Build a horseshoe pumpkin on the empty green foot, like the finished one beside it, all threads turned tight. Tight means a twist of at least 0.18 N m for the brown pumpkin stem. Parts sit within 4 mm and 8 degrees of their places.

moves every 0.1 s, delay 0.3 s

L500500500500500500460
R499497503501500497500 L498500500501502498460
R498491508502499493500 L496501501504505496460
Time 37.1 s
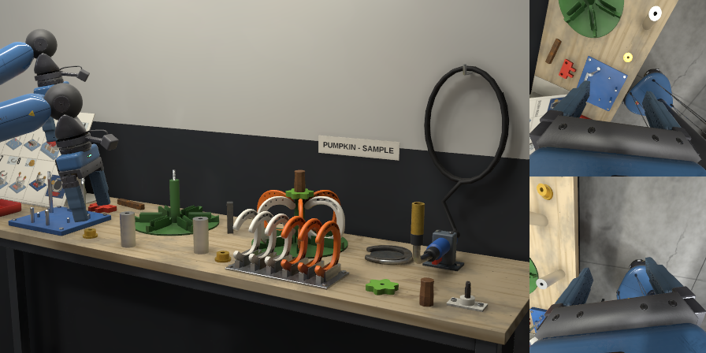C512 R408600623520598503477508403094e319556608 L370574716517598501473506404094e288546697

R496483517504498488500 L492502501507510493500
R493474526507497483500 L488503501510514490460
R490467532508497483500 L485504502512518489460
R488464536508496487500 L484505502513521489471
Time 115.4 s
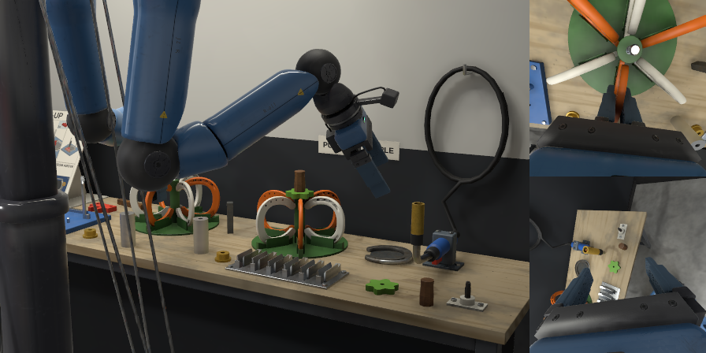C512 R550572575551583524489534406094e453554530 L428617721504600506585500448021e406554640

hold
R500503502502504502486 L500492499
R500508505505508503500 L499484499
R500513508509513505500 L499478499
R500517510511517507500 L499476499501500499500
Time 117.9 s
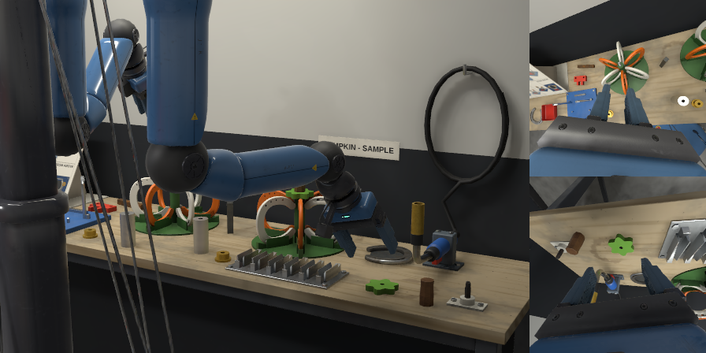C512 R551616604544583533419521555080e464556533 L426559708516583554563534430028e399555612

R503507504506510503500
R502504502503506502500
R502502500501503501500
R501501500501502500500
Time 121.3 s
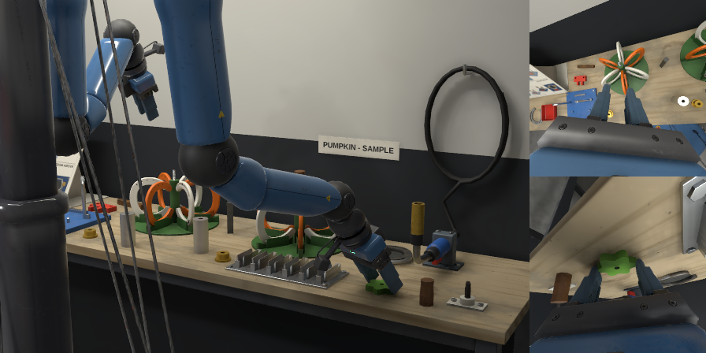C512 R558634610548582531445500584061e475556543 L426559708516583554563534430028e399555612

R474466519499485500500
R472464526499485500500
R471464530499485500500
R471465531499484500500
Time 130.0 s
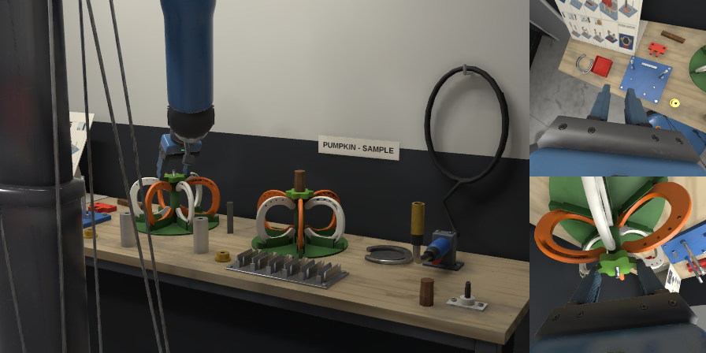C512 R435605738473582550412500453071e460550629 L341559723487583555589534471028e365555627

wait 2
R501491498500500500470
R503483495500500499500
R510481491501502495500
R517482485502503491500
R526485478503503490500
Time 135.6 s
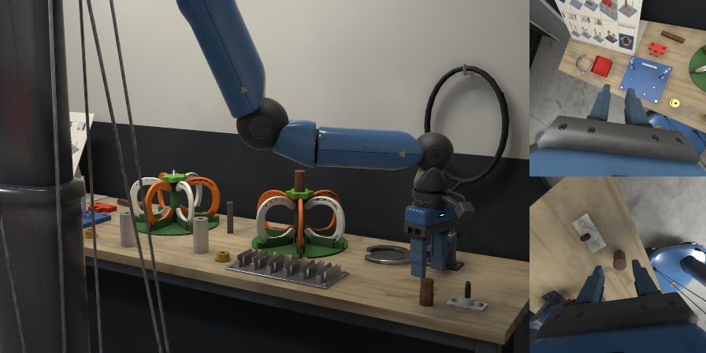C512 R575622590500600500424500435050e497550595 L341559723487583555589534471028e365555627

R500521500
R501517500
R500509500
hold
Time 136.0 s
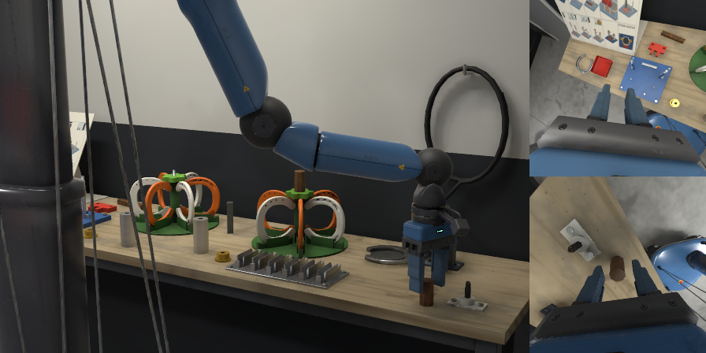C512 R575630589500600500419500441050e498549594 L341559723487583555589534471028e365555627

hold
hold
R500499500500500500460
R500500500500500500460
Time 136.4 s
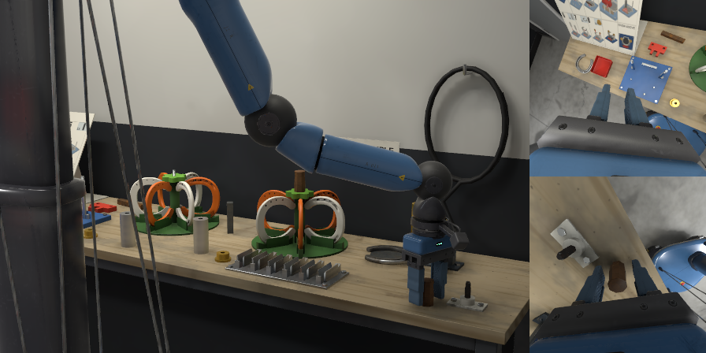C512 R575635589500600500419500441050e500548594 L341559723487583555589534471028e365555627

R500500500500500500460
hold
R500499500500500500460
hold
hold
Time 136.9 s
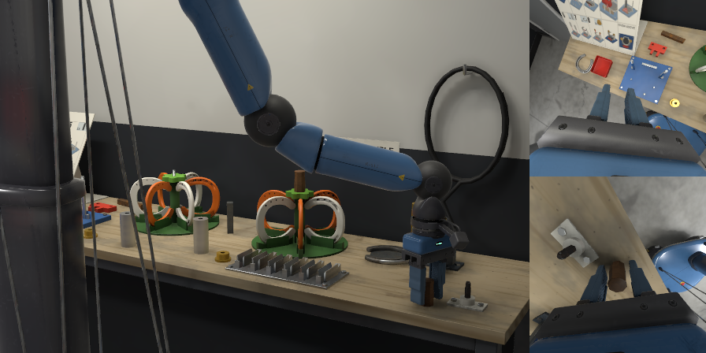C512 R575635589500600500419500441033e500548594 L341559723487583555589534471028e365555627

R500500500
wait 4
R500493500500499498500
R500486500500498496500
R498484500502495490500
R494483502503491484500
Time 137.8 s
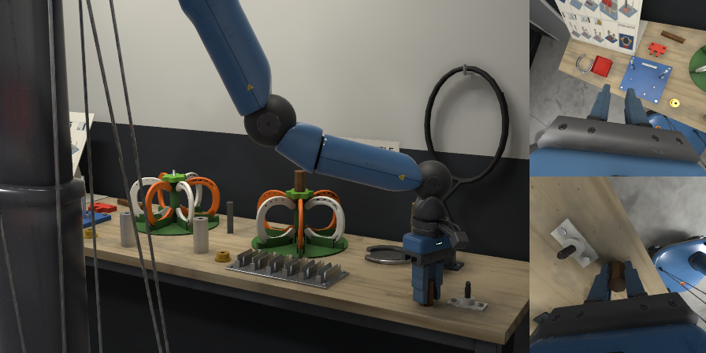C512 R575635589500600500419500441027e500548594 L341559723487583555589534471028e365555627

R486482508502488481500
R479480516501487482500
R474479527500486485500
R474479537498485488500
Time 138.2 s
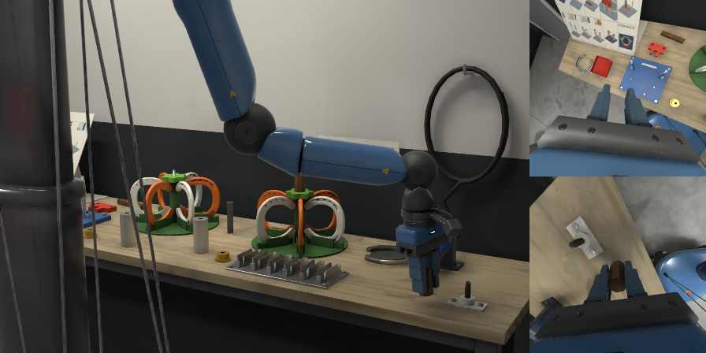C512 R574628589515599503425513435027e487553595 L341559723487583555589534471028e365555627

R477481543498485492500
R480482546498486496500
R482482548498486498500
R483483548498486499500
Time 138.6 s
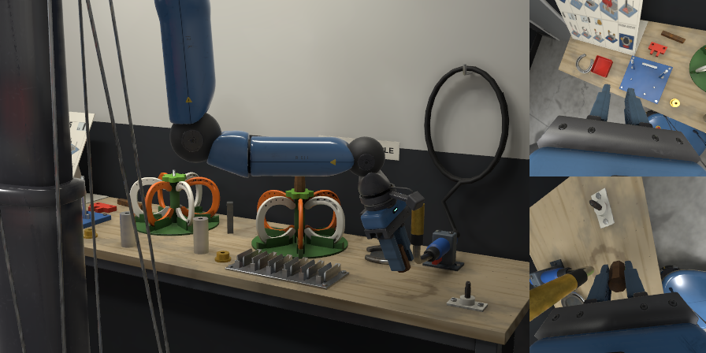C512 R563619600536593508446528421027e463556597 L341559723487583555589534471028e365555627

R481483548499486500500
R479483548499486500500
R476484547500485499500
R473484546501485499500
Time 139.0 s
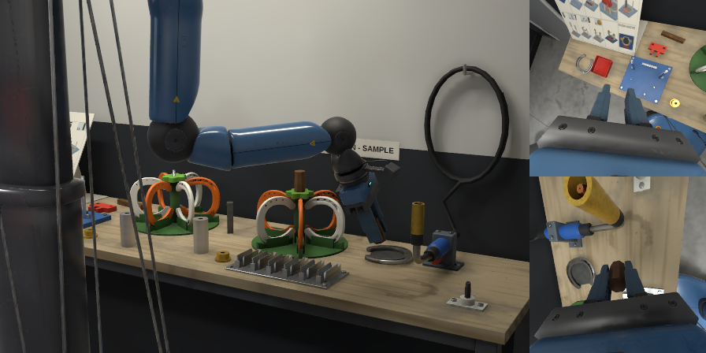C512 R555611621539591513465527410027e454555595 L341559723487583555589534471028e365555627

R470485544502485499500
R468486543502485499500
R466487541503485498500
R463488540503485498500
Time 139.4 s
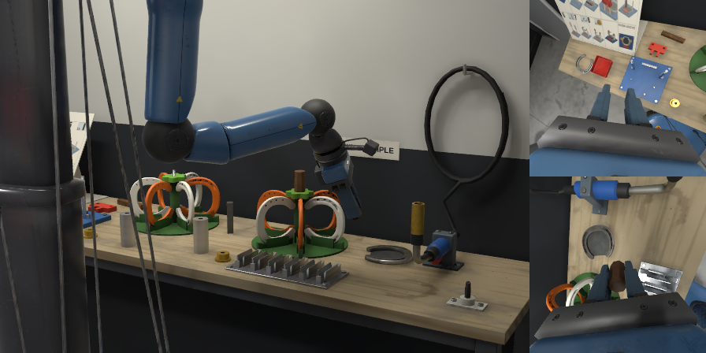C512 R546605639537591519484527405027e453555591 L341559723487583555589534471028e365555627

R461490539503484498500
R461492539503484499500
R460494539503484499500
R459496539503484499500
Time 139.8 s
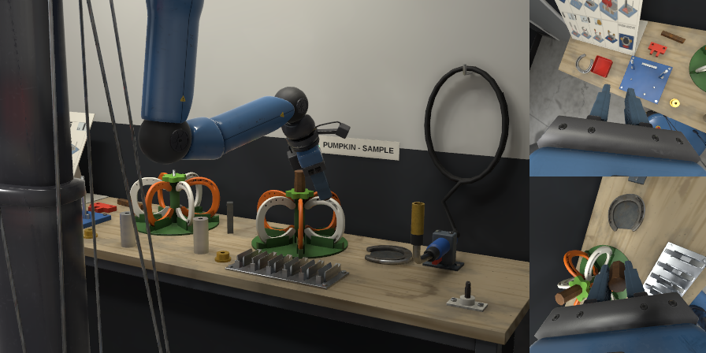C512 R529598660534589531510530405027e452555586 L341559723487583555589534471028e365555627

R458497538503485500500
R458497537502485500500
R458497537501485500500
R458497538501485500500
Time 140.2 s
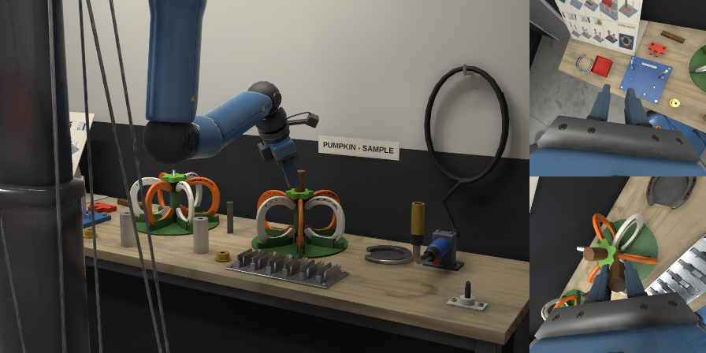C512 R513595675528587541530533410027e455554583 L341559723487583555589534471028e365555627

R458498538500485499500
R458499537499485499500
R457498536499485500500
R457498536498485500500
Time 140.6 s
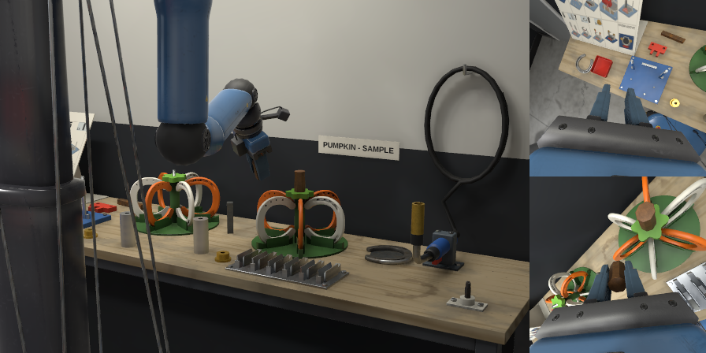C512 R495593691519585549550534421027e461555588 L341559723487583555589534471028e365555627

R458499535497485499500
R458498535496485498500
R458498534494485498500
R458498534492485498500
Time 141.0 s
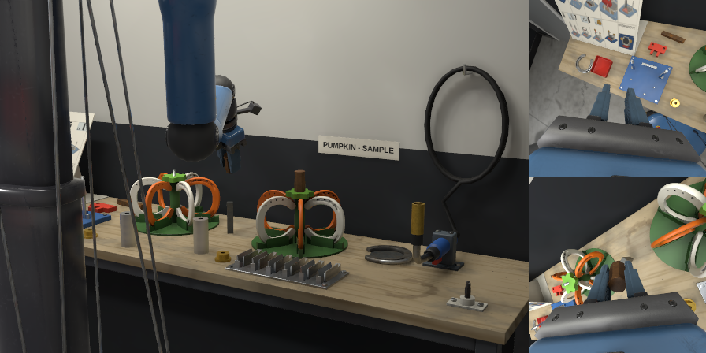C512 R474593709508586551569532435027e463556600 L341559723487583555589534471028e365555627

R458499533489485498500
R459499531486485497500
R464498526483485497500
R471498520482485496500
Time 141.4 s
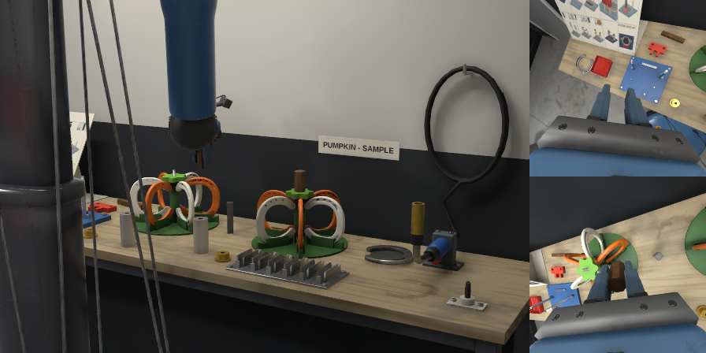C512 R455592724500590543584524451027e461553620 L341559723487583555589534471028e365555627

R482498511483488496500
R491498504485491497500
R497498500490494498500
R500497498494496499500
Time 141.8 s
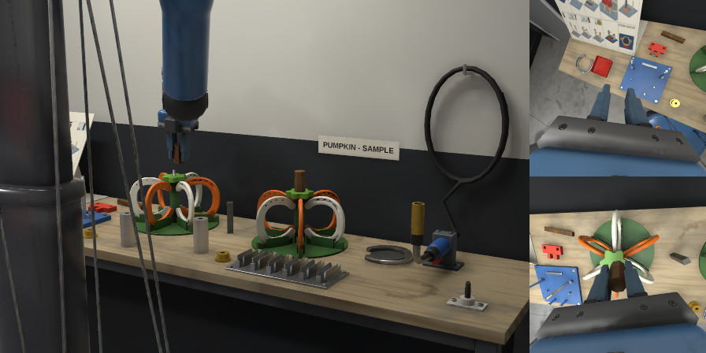C512 R439592736497598519594509468027e455541646 L341559723487583555589534471028e365555627

R501498498496498500500
hold
hold
R500500500500500499500
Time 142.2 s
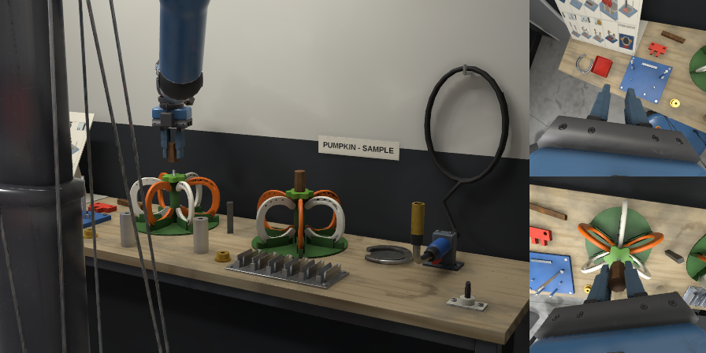C512 R436592737500600502597501477027e452533657 L341559723487583555589534471028e365555627

hold
hold
hold
R500500499
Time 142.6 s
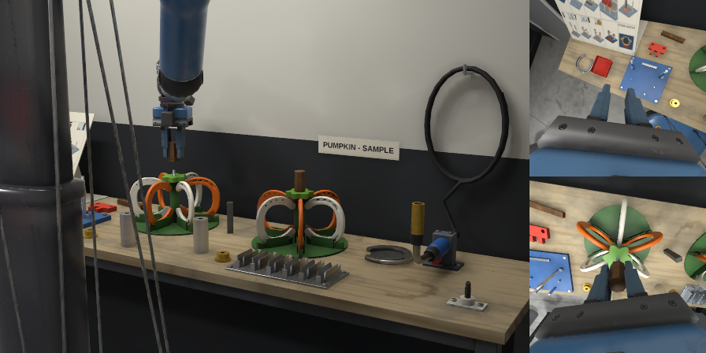C512 R437592736500600500597500477027e452532658 L341559723487583555589534471028e365555627

R500501498502500500500
R500503499
R500504499501500500500
R500504499
R500505500
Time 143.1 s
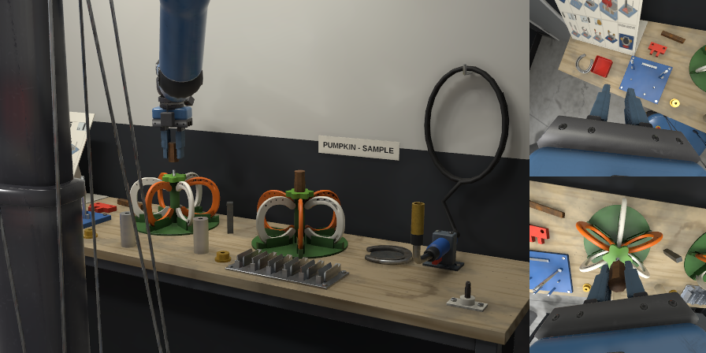C512 R437592736500600501597500477027e452532657 L341559723487583555589534471028e365555627

R500505500
R500504500
R500504499
R500504500
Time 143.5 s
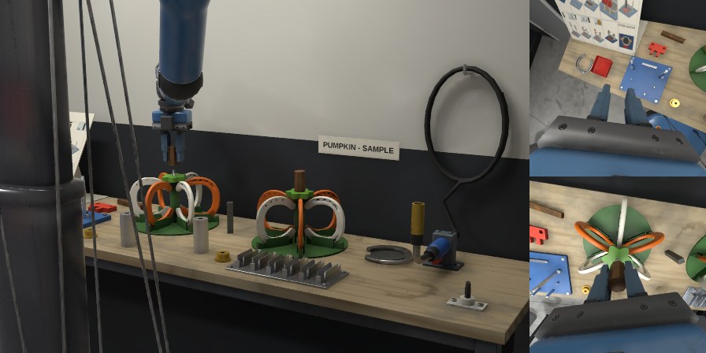C512 R437594736500600502597500477027e452533656 L341559723487583555589534471028e365555627

R500505500
R500505500
R500504499
R500504500
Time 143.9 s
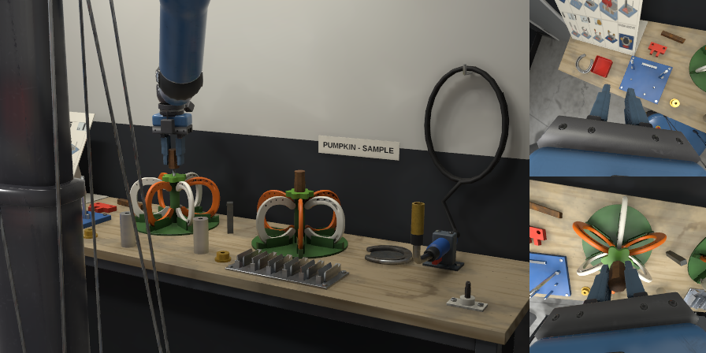C512 R437597736500600502597500477027e452533657 L341559723487583555589534471028e365555627

R500505500
R500504500
R500503499
hold
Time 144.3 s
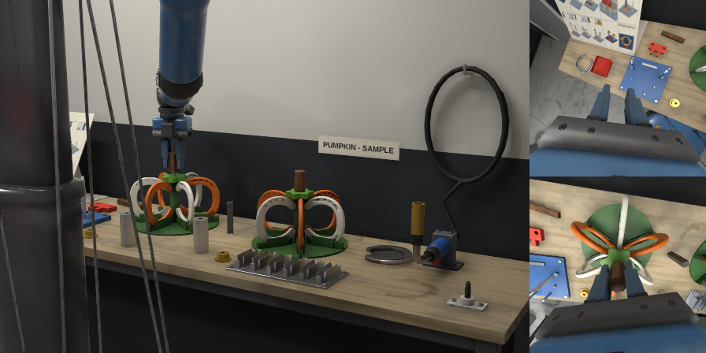C512 R437599736500600502597500477027e452533657 L341559723487583555589534471028e365555627

R500499499
hold
hold
hold
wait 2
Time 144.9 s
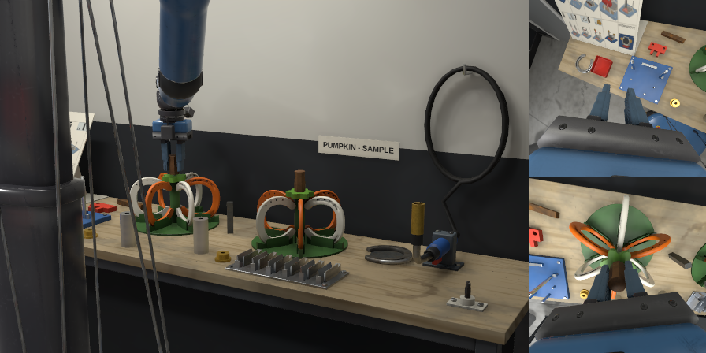C512 R437600736500600502597500477027e452532657 L341559723487583555589534471028e365555627

R501499498500511501500
R501499498500524501500
R501499498500536501500
R501499498500547502500
R500499498501552502500
R500499499501552502500
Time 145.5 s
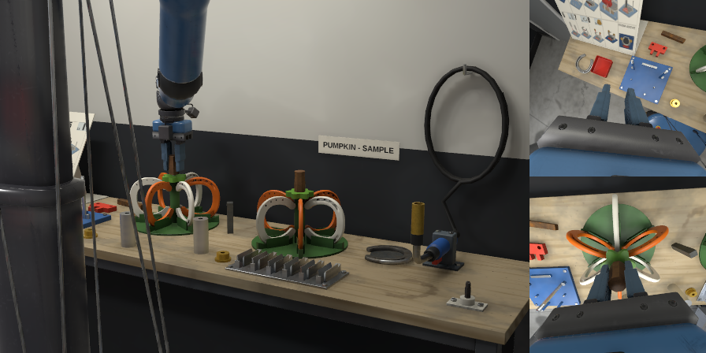C512 R437600736501600502589500454027e452533657 L341560724487583555589534471028e365555627

R500499499501552502500
R500499499501553502500
R500499499501553502500
R500499499502552502500
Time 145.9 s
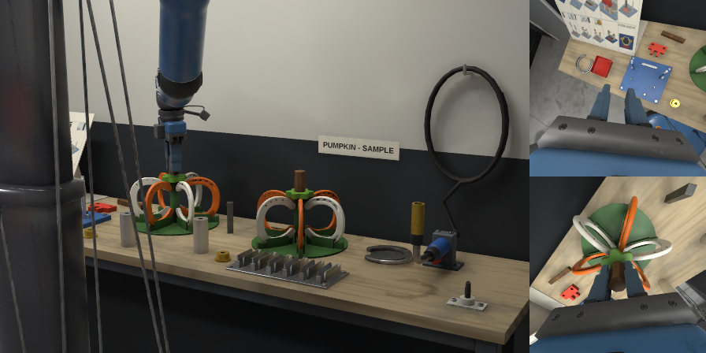C512 R437600736501600502532501405027e451532657 L341559724487583555589534471028e365555627

R501499499502552502500
R501499499501553502500
R501499499501553501500
R501499499501552501500
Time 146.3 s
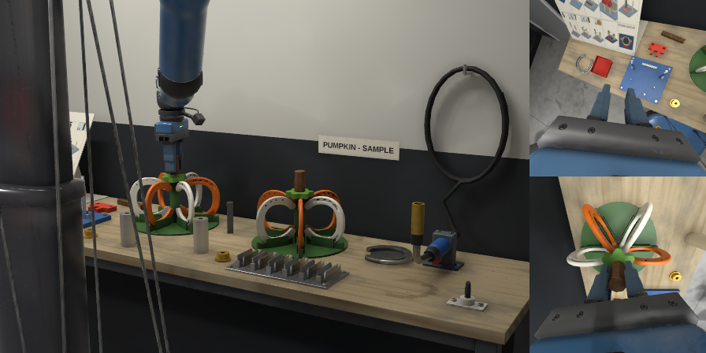C512 R437600736501600501464501407027e452532657 L341559724487583555589534471028e365555627

R501499499501552501500
R501499499500553501500
R501499499500553502500
R501499499501552502500
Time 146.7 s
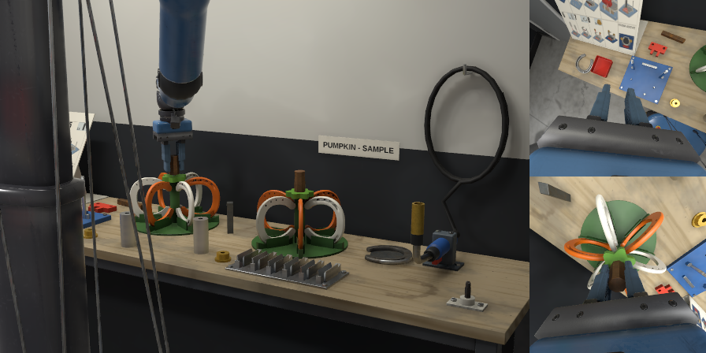C512 R437600736500600502405501470027e452533657 L341559723487583555589534471028e365555627

R501499499501552502500
R501499499500553502500
R501500499500553502500
R501499499501553502500
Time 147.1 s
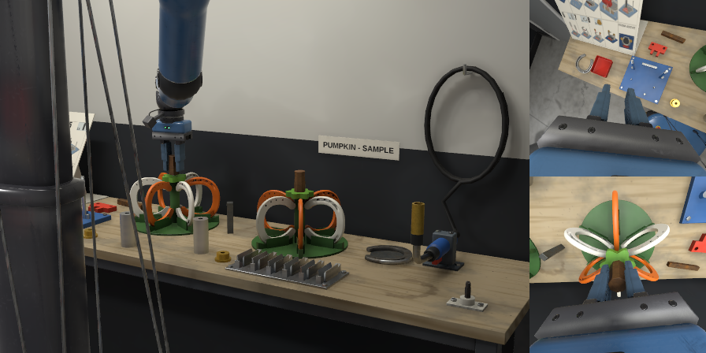C512 R437600736501600502412500547027e452533657 L341559723487583555589534471028e365555627

R501499499501552502500
R501500499502552502500
R501500499502553502500
R501500499502553502500
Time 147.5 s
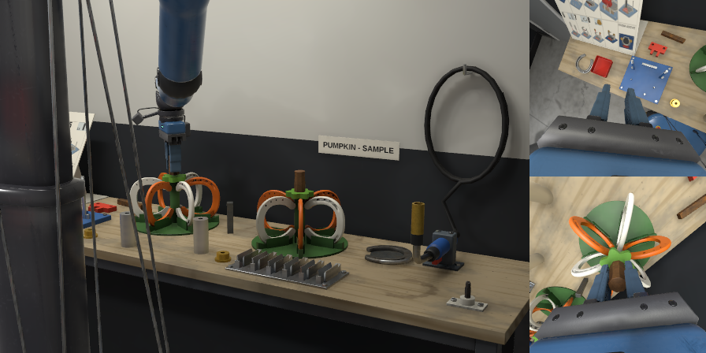C512 R436600736501600501472499596027e451532657 L341560724487583555589534471028e365555627

R501500499502553502500
R501500499501551501500
R501500499501541501500
R501500498501530501500
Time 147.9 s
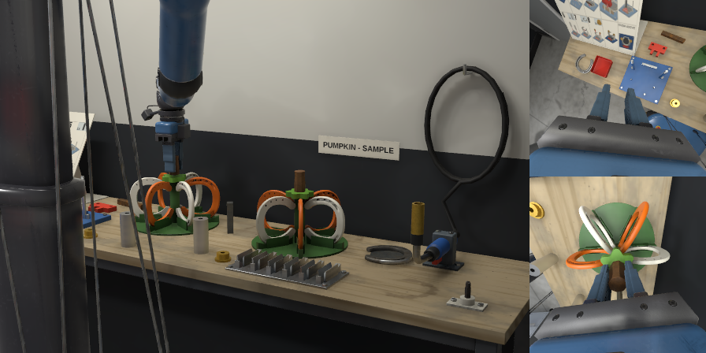C512 R436600736500600502549499587027e452532657 L341559723487583555589534471028e365555627

R501500498500516500500
hold
R501499498500501500500
hold
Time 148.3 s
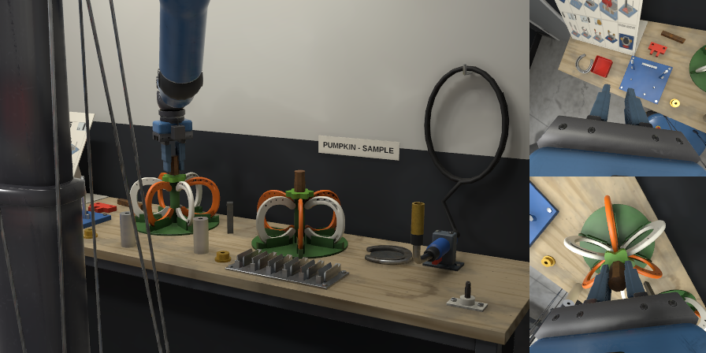C512 R436601736500600503587499549027e452533657 L341559723487583555589534471028e365555627

hold
R501500498500500500510
R501500498500500500509
hold
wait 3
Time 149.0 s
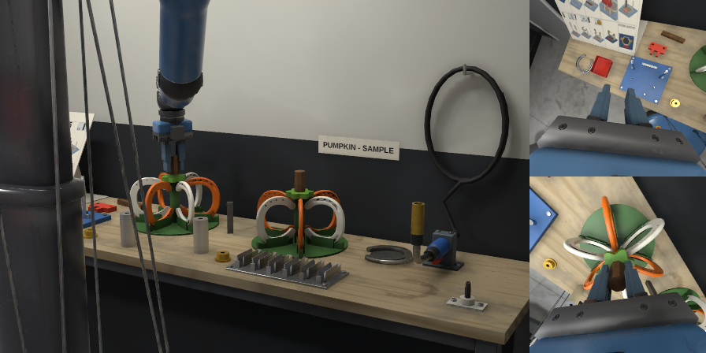C512 R436601736500600503588499547027e452533656 L341559723487583555589534471028e365555627

R500500501500499500500
R500500501500490499500
R500499500500478499500
R500499500500464499500
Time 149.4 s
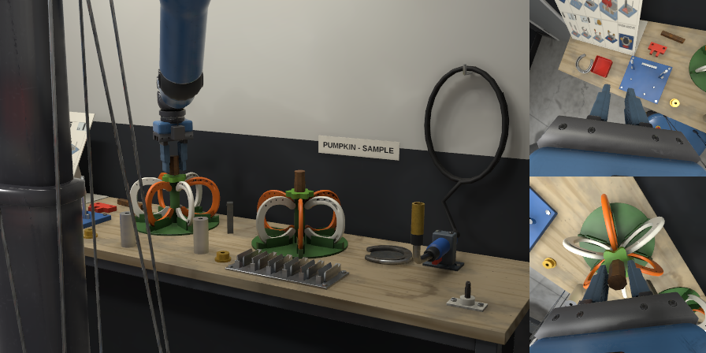C512 R437601736500600503588499547036e452533656 L341559723487583555589534471028e365555627

R500500499500454499500
R500500499500450499500
R500500500500449499500
R500499500500449499500
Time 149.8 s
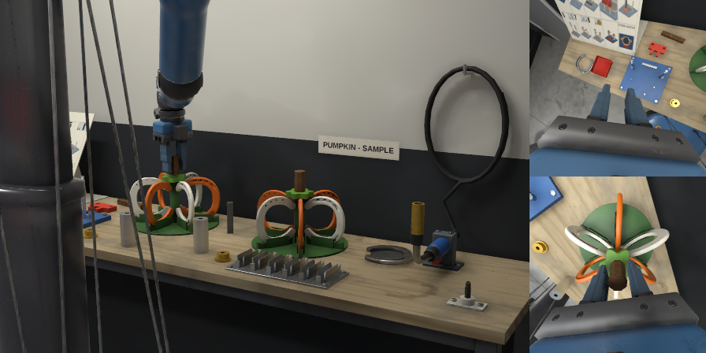C512 R437601736500600503568498573036e452533656 L341559723487583555589534471028e365555627

R500499500500449498500
R500500500500449498500
R500500500500449499500
R500500500500449499500
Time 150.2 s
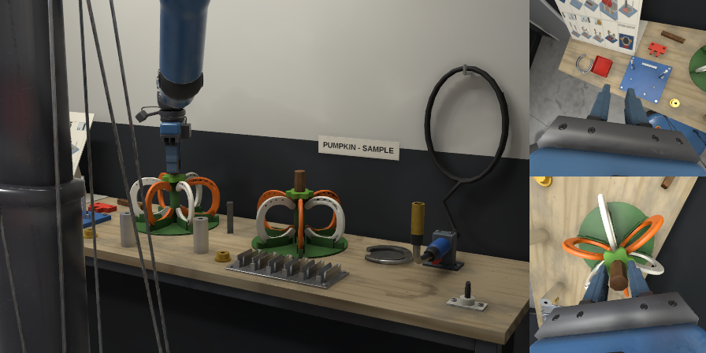C512 R437600736500600503497497600036e452533656 L341559723487583555589534471028e365555627

R500500500500449498500
R500499500500449498500
R500499500499449499500
R500500499499449499500
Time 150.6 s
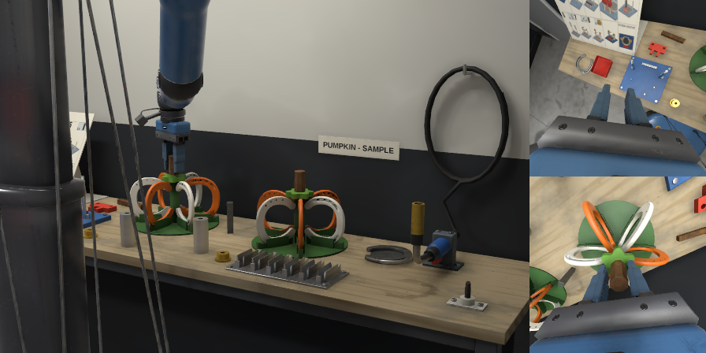C512 R437601736500600503427498569036e452533656 L341559723487583555589534471028e365555627

R500500500500449499500
R500500500500449499500
R500499500500449498500
R500499499500449498500
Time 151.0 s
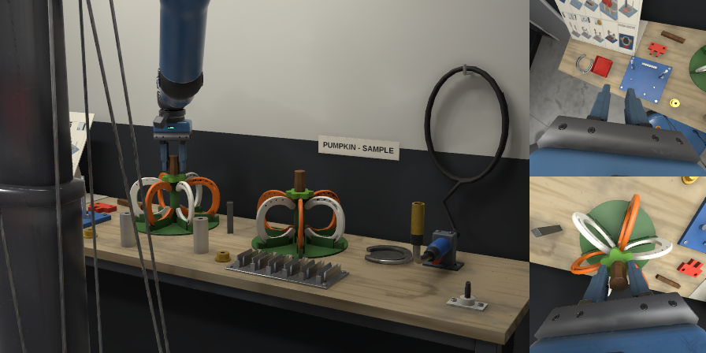C512 R437601736500600502400500497036e452533657 L341559723487583555589534471028e365555627

R500500499500449499500
R500500500500449499500
R500500500500449499500
R500500500500449499500
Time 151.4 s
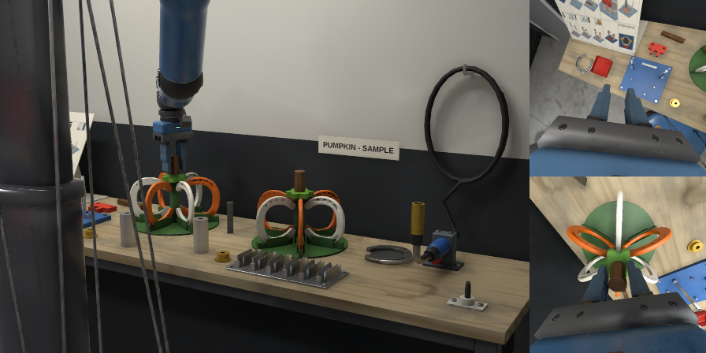C512 R437600736500600502431502427036e452533657 L341559723487583555589534471028e365555627

R500500500500449499500
R500499500500449499500
R500499500500449498500
R500500500500449498500
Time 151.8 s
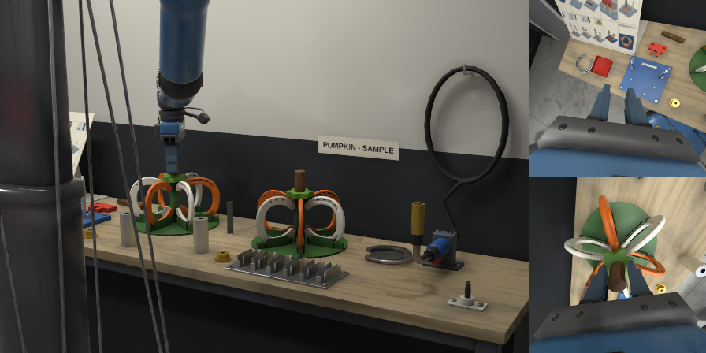C512 R437601736500600502493502400036e452533657 L341559723487583555589534471028e365555627

R500500500500451499500
R500500500500460500500
R500500499500471500500
R500500499500484499500
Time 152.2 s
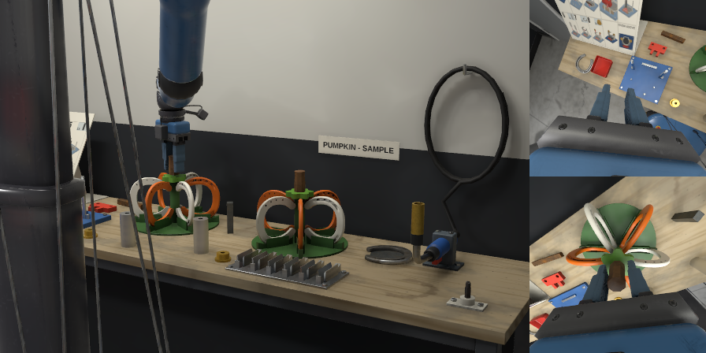C512 R437601736501600502573501431036e452533657 L341559723487583555589534471028e365555627

hold
R500499500
hold
hold
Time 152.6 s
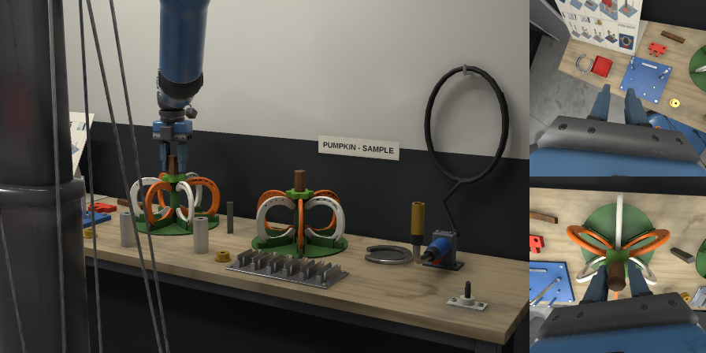C512 R437601736500600502596500470036e452533657 L341559723487583555589534471028e365555627

hold
R500500500500500500488
hold
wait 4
R501500499500506501500
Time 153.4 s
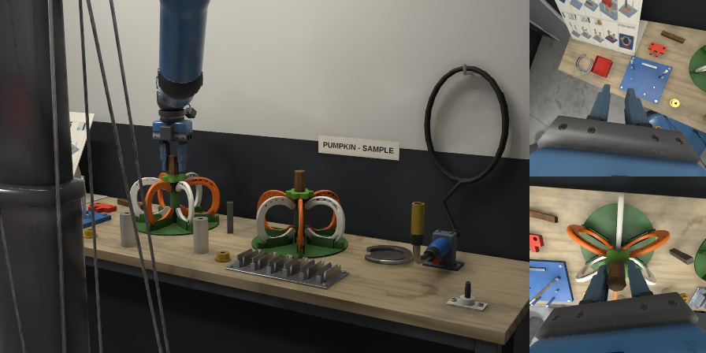C512 R437601736501600502596500471036e452533657 L341559723487583555589534471028e365555627

R501500499500517501496
R501500499500529501500
R501500499500542501500
R501500499500549501500
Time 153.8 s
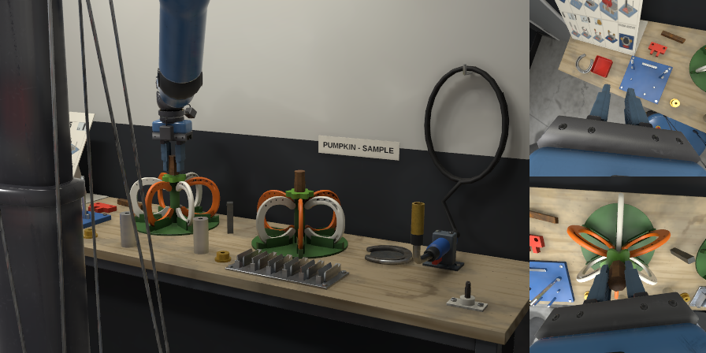C512 R437601736500600502595501467027e452533657 L341559723487583555589534471028e365555627

R501500499500551501500
R501500499501552502500
R501500499501552502500
R501500499500552502500
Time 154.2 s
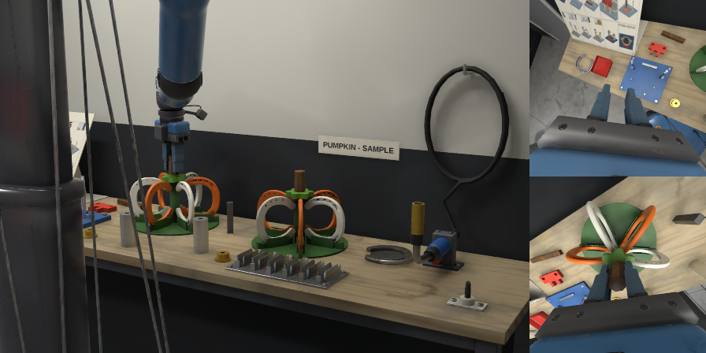C512 R436601736500600502568501427027e452533657 L341559723487583555589534471028e365555627

R502500499500552501500
R502500499500552501500
R502500499500552501500
R501500498500552501500
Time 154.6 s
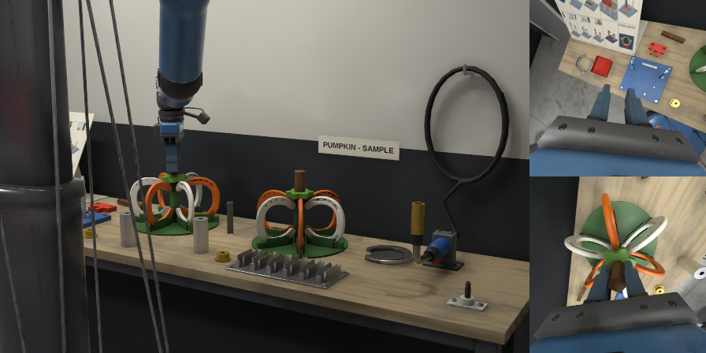C512 R436601736500600502487502401027e452533657 L341559723487583555589534471028e365555627

R501500498500552501500
R501500498500552501500
R501500498500552502500
R501500498500552502500
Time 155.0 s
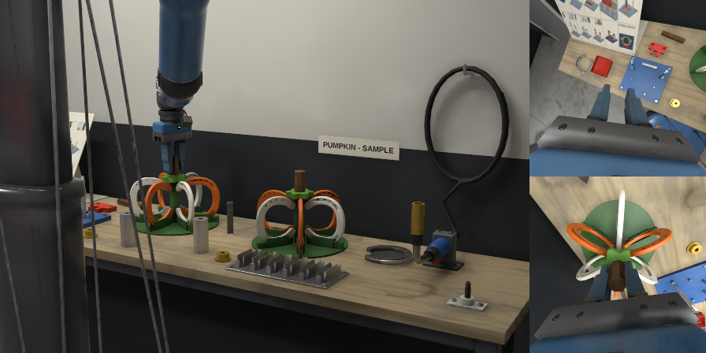C512 R436601736500600502421502439027e452533657 L341559723487583555589534471028e365555627

R501499498500551501500
R501499498500551501500
R501499498500552502500
R501499498500552502500
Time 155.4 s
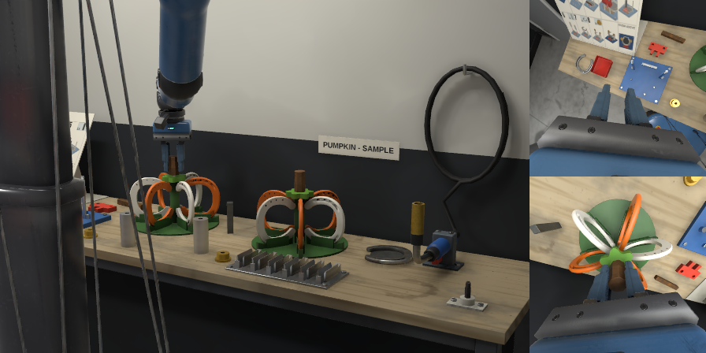C512 R437601736500600503401500514027e452533657 L341559723487583555589534471028e365555627

R501499498500552502500
R500499499501552502500
R500499499501552502500
R500499499501552502500
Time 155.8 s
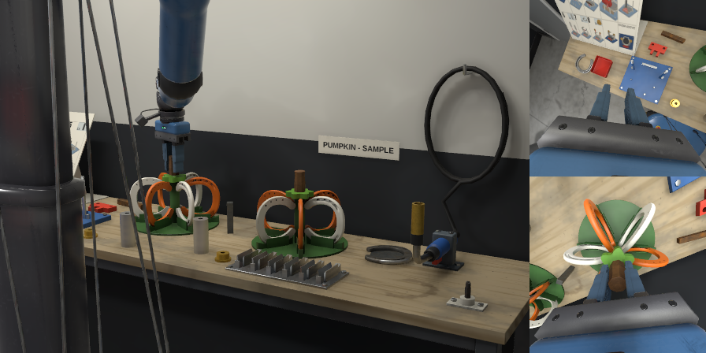C512 R437601736501600502439499580027e452532657 L341559724487583555589534471028e365555627

R501499499501552501500
R501499499500552501500
R501499499500552501500
R501499499501546501500
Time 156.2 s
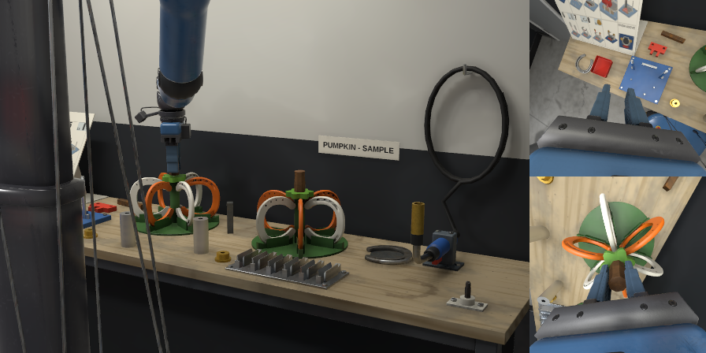C512 R437601736500600502504498600027e452533657 L341559723487583555589534471028e365555627

R501499499501535501500
R501499499500522501500
R501499499500510500500
hold
